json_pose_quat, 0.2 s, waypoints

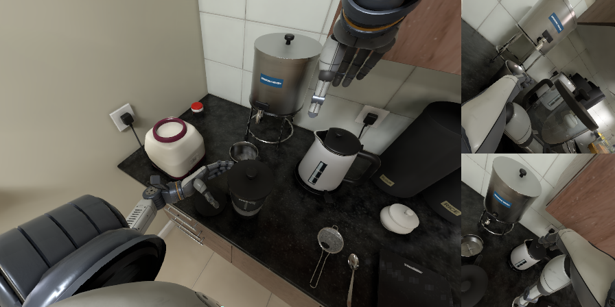R 439 56 1313, 0 0 -100, 100 0 0, 96, tips 15 -12 123, 21 106 124, 4 106 125, -13 107 122, -28 104 102. L 352 211 989, 25 -97 -3, -97 -25 -7, 96, tips 15 27 114, 21 -120 115, 4 -121 116, -13 -122 112, -28 -118 91. Head 32 50. Camera 105 41 1494, 54 34 -77, 53 -85 0
{"right": {"position": [0.439, 0.056, 1.313], "rotation": [0.000, -0.707, -0.707, 0.000], "gripper": 0.096, "thumb": [0.015, -0.012, 0.123], "index": [0.021, 0.106, 0.124], "middle": [0.004, 0.106, 0.125], "ring": [-0.013, 0.107, 0.122], "little": [-0.028, 0.104, 0.102]}, "left": {"position": [0.352, 0.211, 0.989], "rotation": [0.407, 0.551, -0.458, 0.566], "gripper": 0.096, "thumb": [0.015, 0.027, 0.114], "index": [0.021, -0.120, 0.115], "middle": [0.004, -0.121, 0.116], "ring": [-0.013, -0.122, 0.112], "little": [-0.028, -0.118, 0.091]}, "head": [0.559, 0.874]}

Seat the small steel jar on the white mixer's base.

{"left": {"position": [0.359, 0.230, 1.002], "rotation": [0.372, 0.560, -0.529, 0.518], "index": [0.022, -0.120, 0.115]}}
